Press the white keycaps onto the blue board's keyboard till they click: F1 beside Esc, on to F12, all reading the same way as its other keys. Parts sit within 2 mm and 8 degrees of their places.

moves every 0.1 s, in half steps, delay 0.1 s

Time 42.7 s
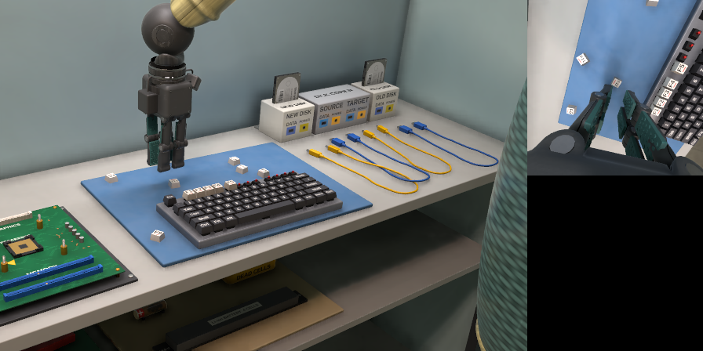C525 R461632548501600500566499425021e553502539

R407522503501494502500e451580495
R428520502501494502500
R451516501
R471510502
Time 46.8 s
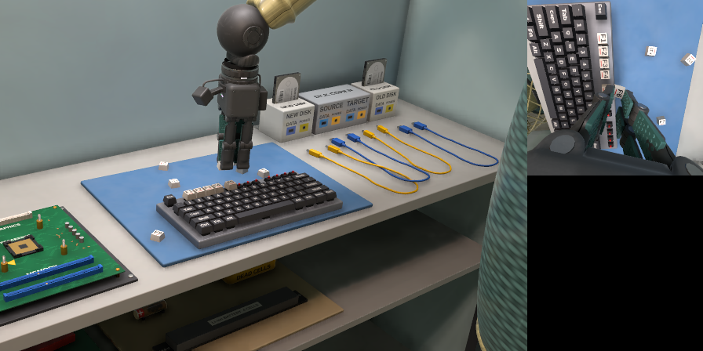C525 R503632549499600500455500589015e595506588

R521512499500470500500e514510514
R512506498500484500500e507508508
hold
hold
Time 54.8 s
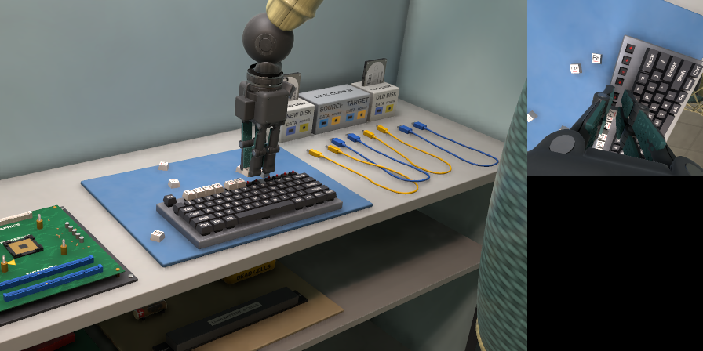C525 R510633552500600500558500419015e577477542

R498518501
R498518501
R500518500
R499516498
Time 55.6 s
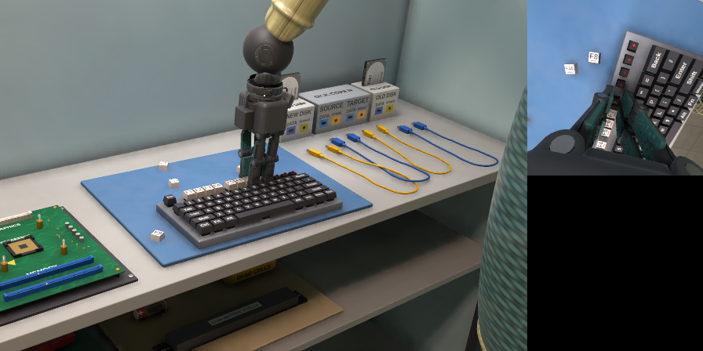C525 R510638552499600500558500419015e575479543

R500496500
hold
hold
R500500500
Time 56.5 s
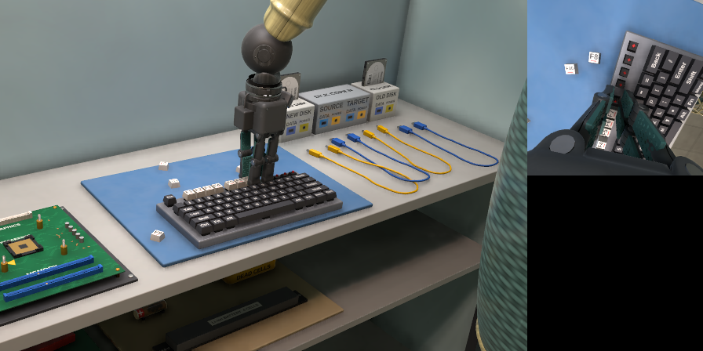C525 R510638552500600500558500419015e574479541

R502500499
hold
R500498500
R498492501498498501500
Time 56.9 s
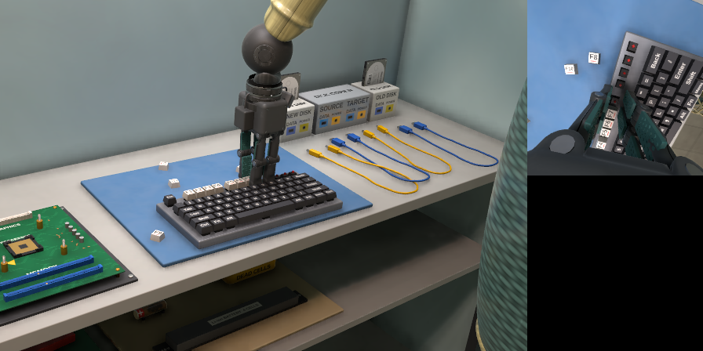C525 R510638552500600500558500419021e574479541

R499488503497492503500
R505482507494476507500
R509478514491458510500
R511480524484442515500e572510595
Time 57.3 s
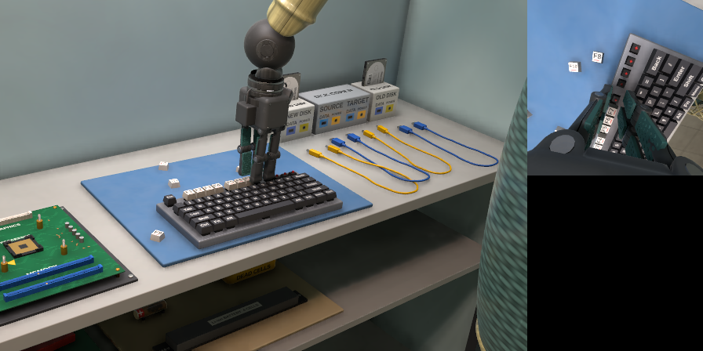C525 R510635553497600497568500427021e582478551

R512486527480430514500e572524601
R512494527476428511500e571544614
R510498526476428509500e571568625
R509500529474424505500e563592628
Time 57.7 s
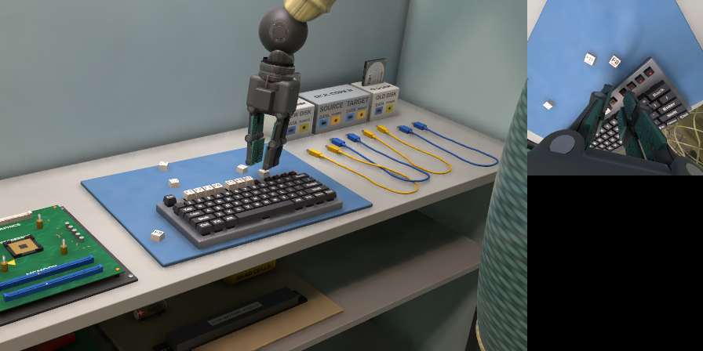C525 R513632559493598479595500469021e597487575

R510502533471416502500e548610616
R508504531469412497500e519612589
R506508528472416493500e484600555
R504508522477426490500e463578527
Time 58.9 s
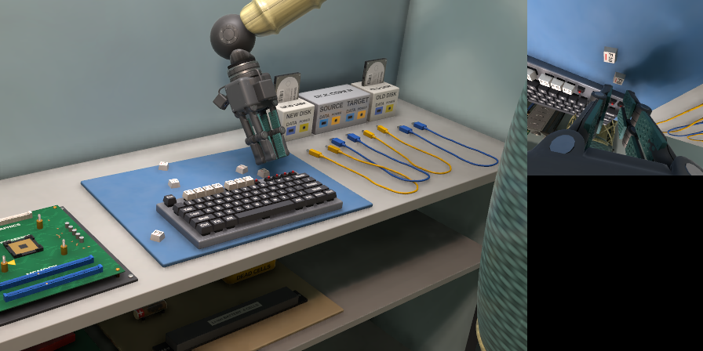C525 R516635570538583460572501570021e594520595

R497514497499500498500
R496526495
R496528495
R499518498502500499500
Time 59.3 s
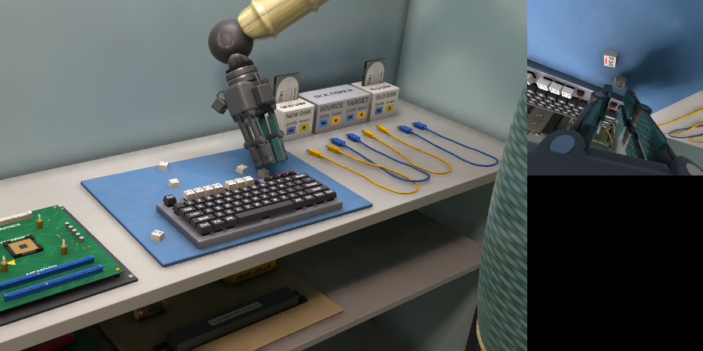C525 R515639569539583459572501570021e591522595

R500508500
hold
hold
hold
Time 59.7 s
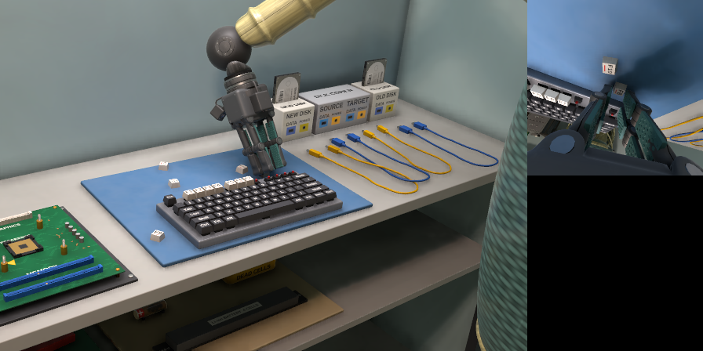C525 R515641569539583460572500570021e590523594

R502498499500500500487
hold
hold
hold
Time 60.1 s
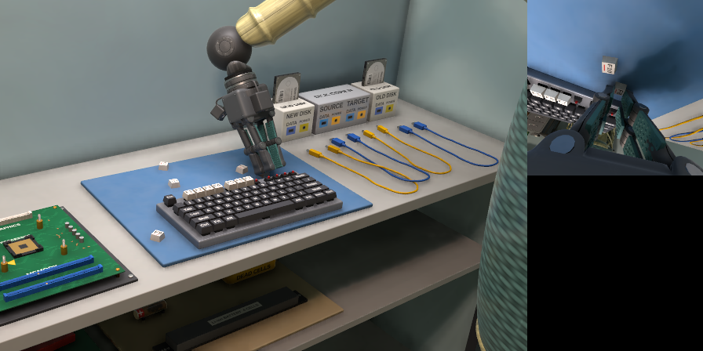C525 R515640569539583460572500570015e591523594

R499498498
R499488496500492500500
R497476493500480500500e493492492
R494462485500462500500e480484480
R492456478500444500500e466476466
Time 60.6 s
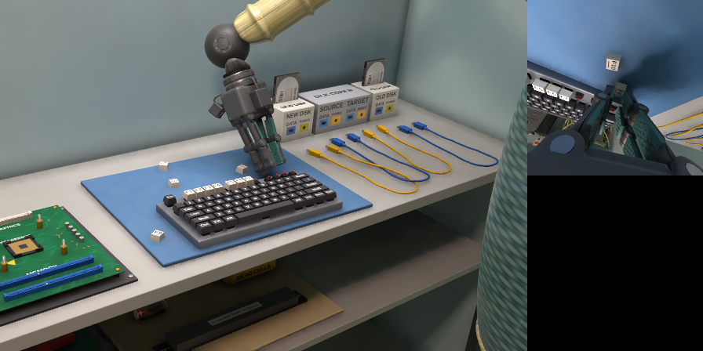C525 R515636568544583466560500580015e589520592

R489458472500428500500e456474457
R490466467502420499500e454474453
R492478467502416499500e454474451
R492490469499418498500e460478455
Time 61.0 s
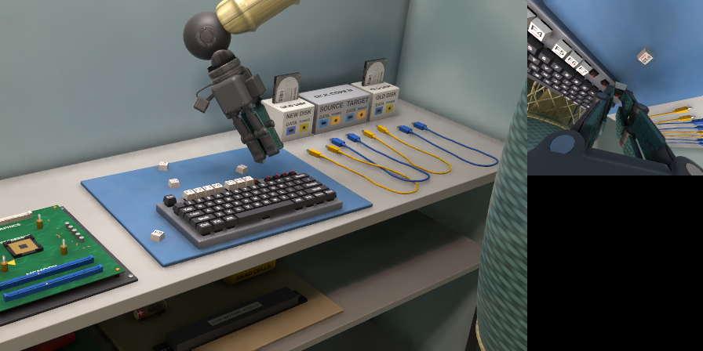C525 R513628561555583496507500600015e580515583

R495500470499422498500e468482461
R496506472500430500500e477482466
R497508475501442502500e482486475
R497508482500454500500e487490483
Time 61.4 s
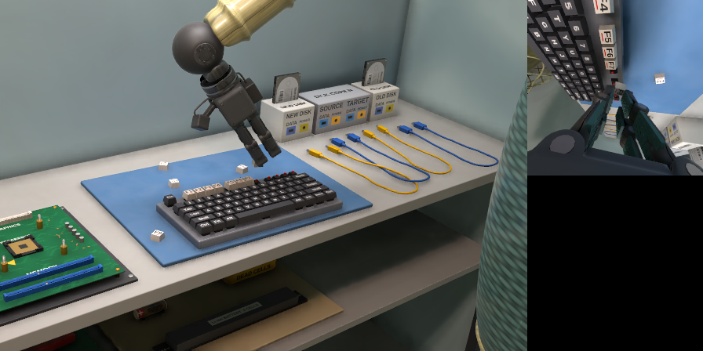C525 R512629556551583522460500592015e574511575

R498508490500470500500e492496490
R500506494500484500500
R500502496500492500500
hold
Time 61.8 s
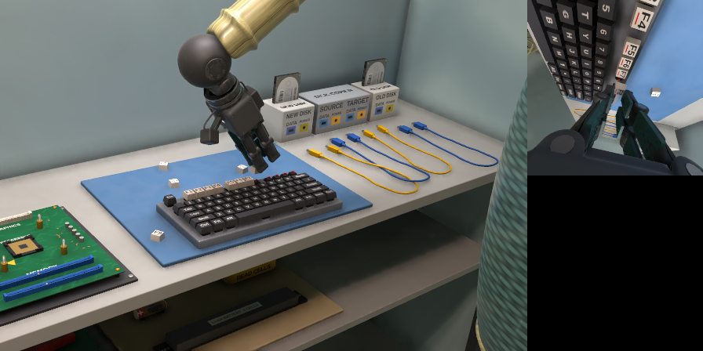C525 R512631554546583533442500581015e573510574

R500500500
hold
hold
hold
R501506497
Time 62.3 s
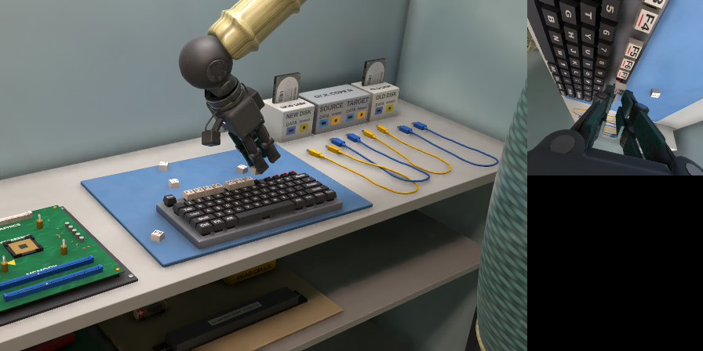C525 R512631554546583533442500581015e573510574

R501514497
R502518499
R500518500
R502516499
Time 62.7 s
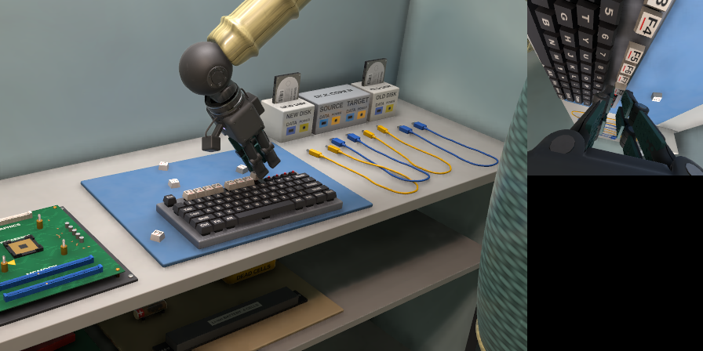C525 R512634554546583533442500581015e571512574

R502518499
R503518501
R503522501498500501500e499516509
R501512502e501512508
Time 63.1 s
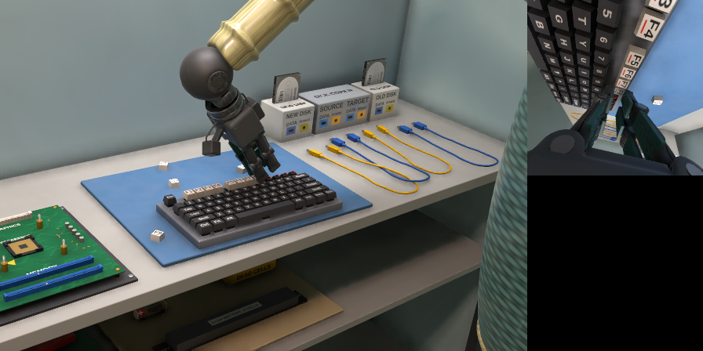C525 R512635553545583533442499581015e571513574

R500500500e503502503
R500498500
hold
hold
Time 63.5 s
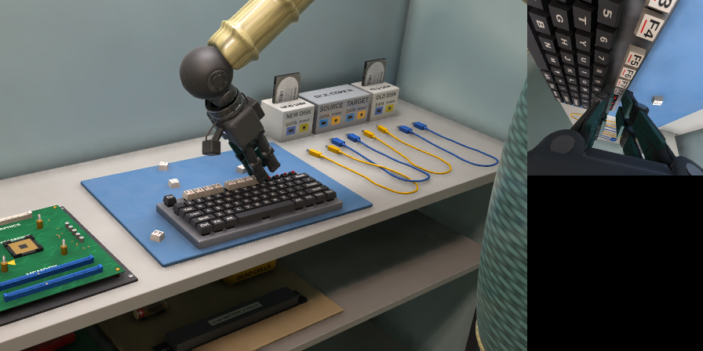C525 R512635553545583532442500581015e572513574

R500498500500500500510
R499498498500500500506
R499498498
hold
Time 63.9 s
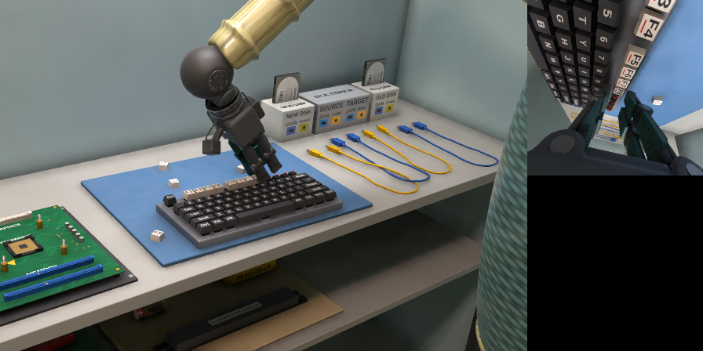C525 R512635553545583532442500581021e572513574

R500498500
R499492498
R495484493500504500500
R483472477499514503500
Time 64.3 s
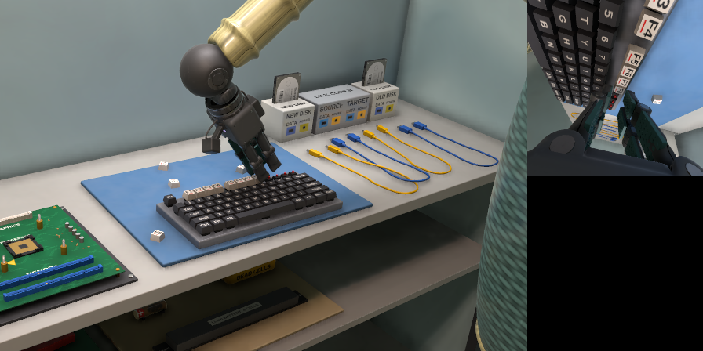C525 R511633552546583531444500583021e572512574

R467462457499524503500e488494485
R449458432498538505500e474502476
R433464414497552508500e465508468
R425478402497558510500e457514461
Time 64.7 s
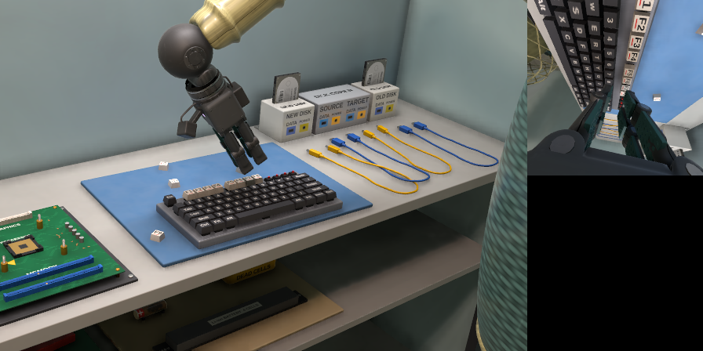C525 R499624537549586514473500596021e567511568

R423492397497560510500e453522460
R422510395498560511500e453528460
R426526400500558511500e455530461
R437536413500552511500e459532466
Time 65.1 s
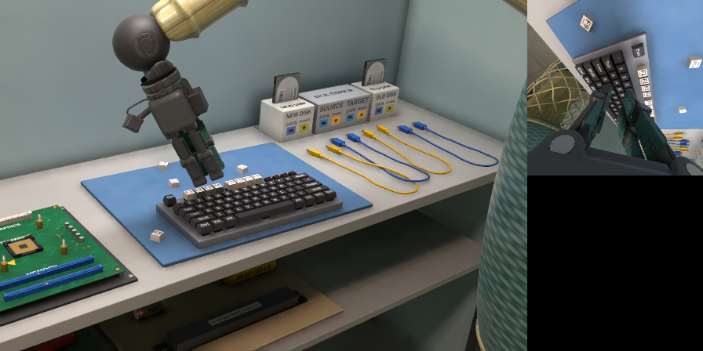C525 R483627515544590494515499599021e556517559

R449538427501544508500e465528470
R462538446500532506500
R473534463500522506500
R486524480500512504500
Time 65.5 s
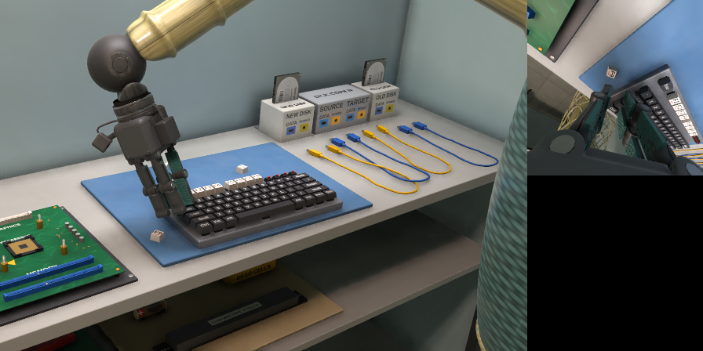C525 R475634505539591486535500594021e550522553

R495514493
R500506500
R500502500
hold
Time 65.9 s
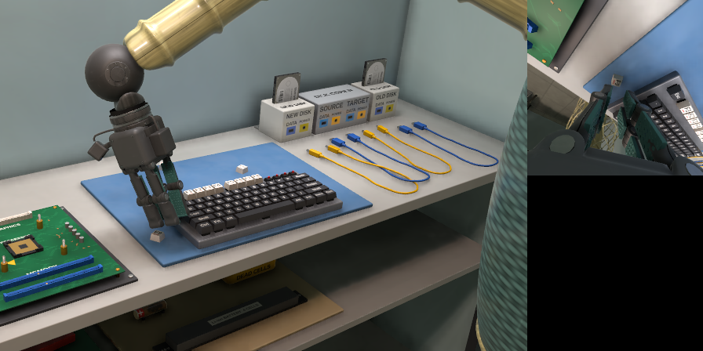C525 R475636504538591485537500593021e549523553

R500500500
hold
hold
R501500502
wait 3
R500514494
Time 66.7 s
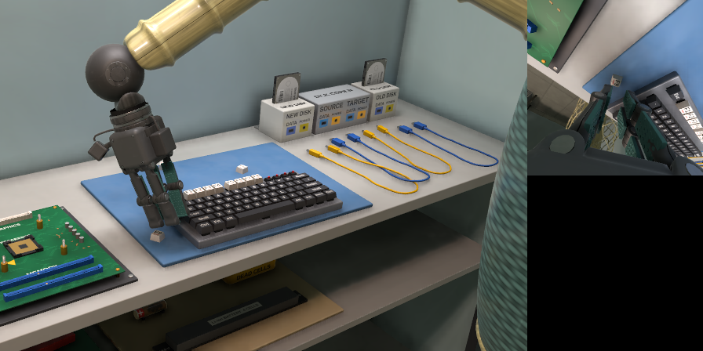C525 R475636504537591485537500593021e549523553

R498526490
R499526492
R499518496
R501508497500498500500
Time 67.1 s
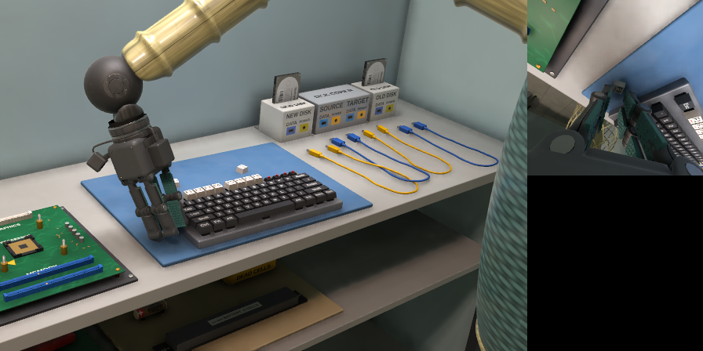C525 R474641503538591485537500593021e548526552

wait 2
R500500500
hold
R500500500500500500487
hold
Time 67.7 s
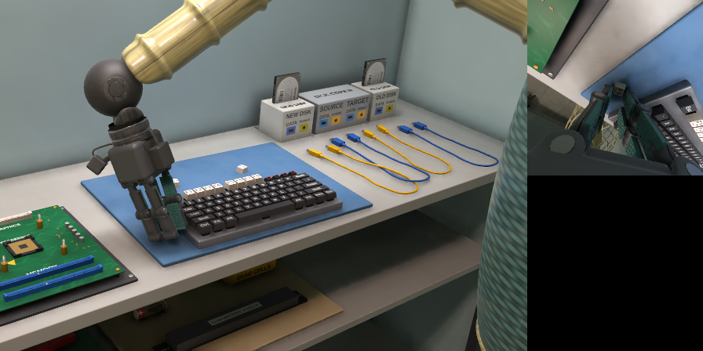C525 R475641503538591485536500593021e547526552

hold
hold
R500494500
R503482501e507494508
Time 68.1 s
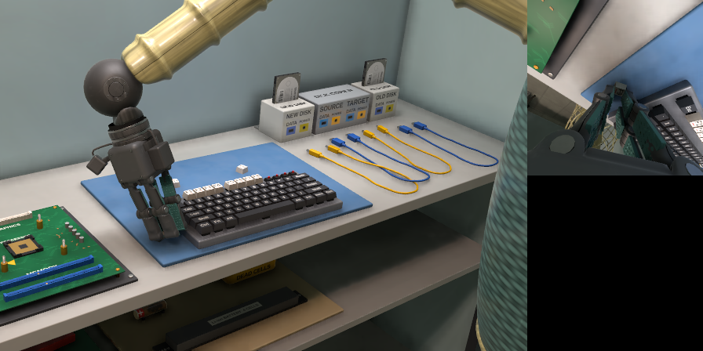C525 R475641503538591485536500593015e547526552

R511466511500494500500
R521450526500486500500
R535446547500478500500
R552452564500468500500e547458540
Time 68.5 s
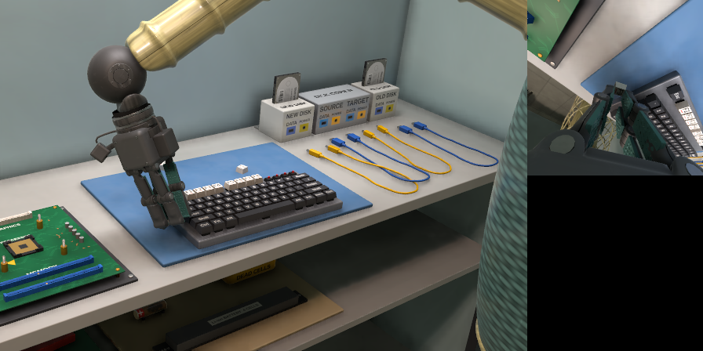C525 R479631508539592489527500596015e553519555

R561464577499460498500e553466549
R566476584499458498500e553470549
R567488586501456497500e554472548
R570496585502454499500e556476547
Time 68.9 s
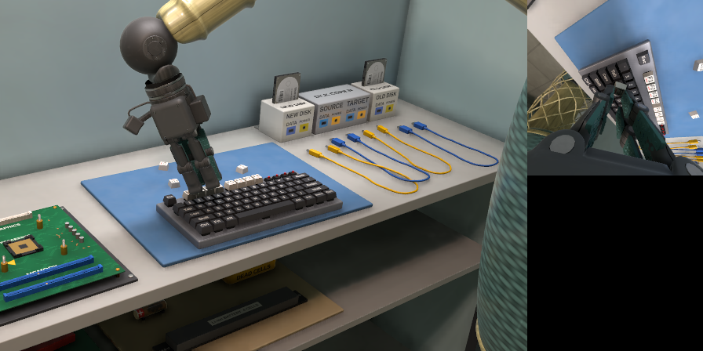C525 R493626526540592501496501600015e565512566

R571500586502454499500e558478546
R570502589501456497500e561480548
R568508583499458498500e560486546
R561514577500460500500e556490541
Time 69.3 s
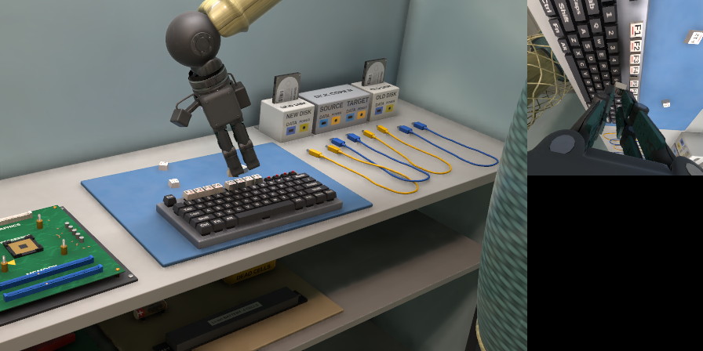C525 R506626542538592513468500595015e578508577

R553518568502464499500e548494535
R544520554502472499500e536498527
R531518537502480499500e527500520
R519512523500488500500
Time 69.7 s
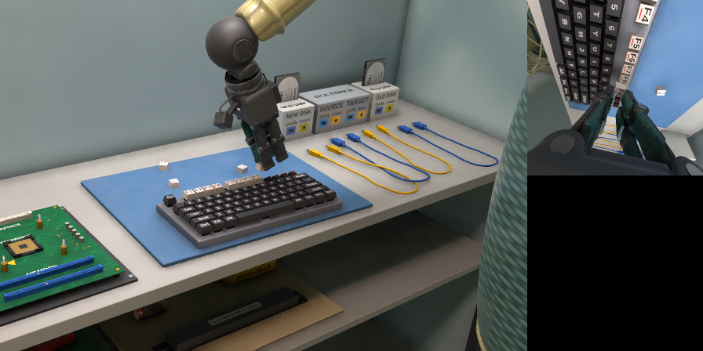C525 R517630556534592522446500584015e587507584

R511506511500492500500
R504502505
hold
hold
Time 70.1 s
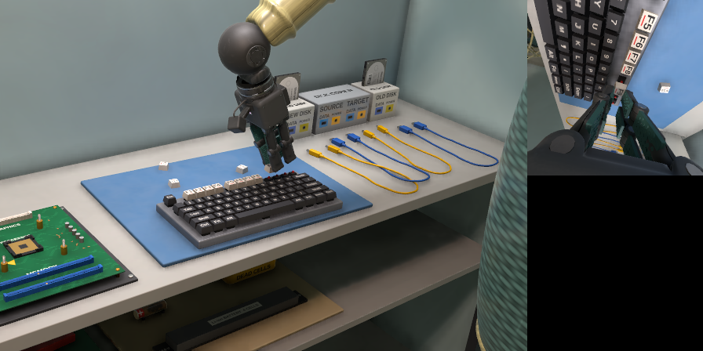C525 R519631558533592524442500581015e588507584

hold
R498504501
R498510501
R498516501500498500500
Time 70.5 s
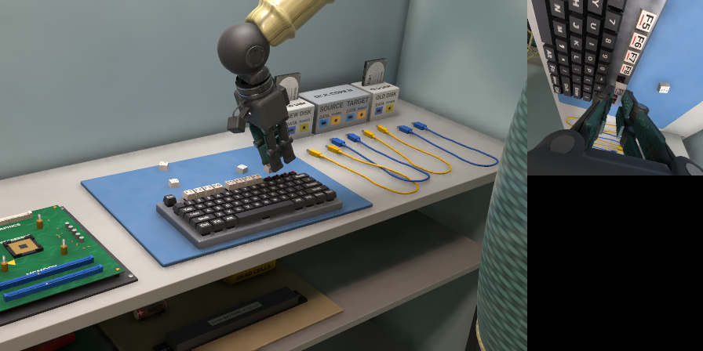C525 R519632558533592523442500581015e588508584

R500518500
R500518500
R500518500
R503520501
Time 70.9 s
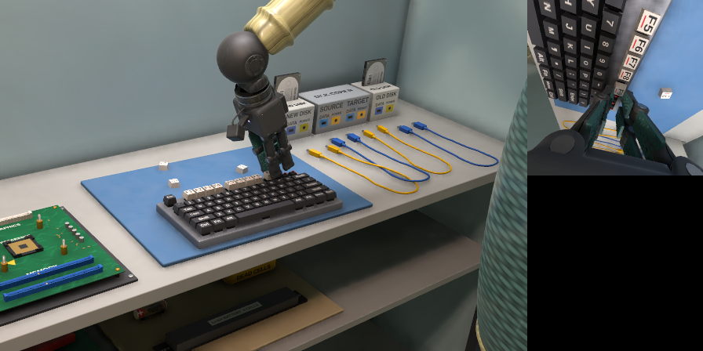C525 R519636558532592524441500581015e586509584

R503520501
R501510502e497510503
R500500500e501504502
R500496500
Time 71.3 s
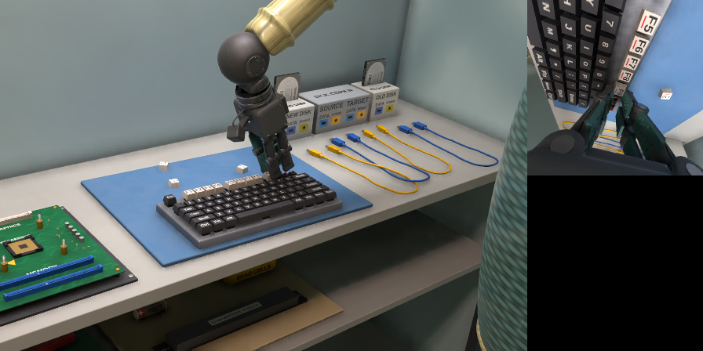C525 R519636558532592524441500581015e587509585

hold
hold
R500496500500500500510
R500496500500500500506
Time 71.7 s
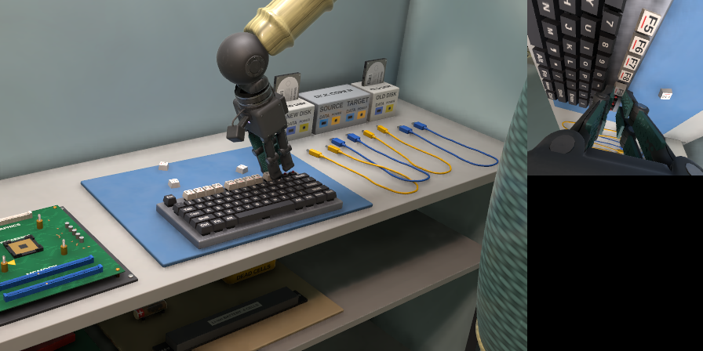C525 R519636558532592524441500581015e587509585

hold
hold
hold
R500496500500502500500
R498488501500506500500
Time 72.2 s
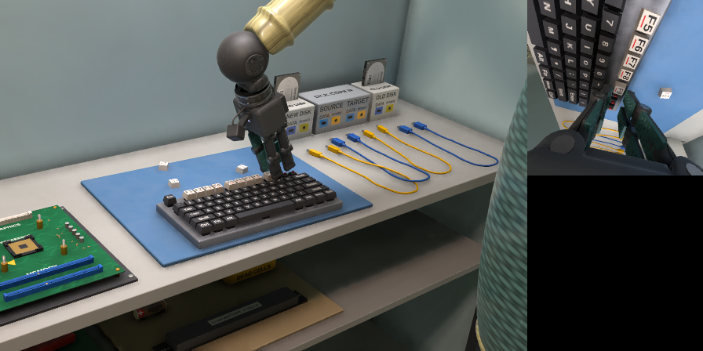C525 R519635559533592523442500581021e587509585

R494476507498518505500
R488470513495534510500e533496520
R482470522491554516500e544502531
R479478529491572522500e548502531
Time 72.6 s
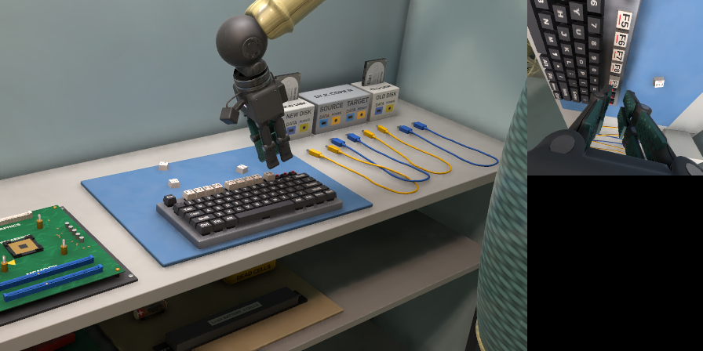C525 R516629561530595512463499593021e593508588

R475496531495582526500e547502529
R475514531498584529500e541504525
R476528528502580527500e529500515
R479532525505572524500e515494505
